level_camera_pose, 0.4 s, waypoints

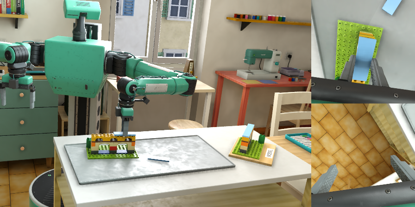R -528 514 1492, 0 100 0, 100 -1 -9, 110. L -80 619 1544, 1 100 0, 23 -1 -97, 31. Base. Camera 1514, 3 29 96, 100 -9 0
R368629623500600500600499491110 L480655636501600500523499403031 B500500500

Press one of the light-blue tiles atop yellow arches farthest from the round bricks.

R368629623500600500600500491110 L480656636500600499523499403000
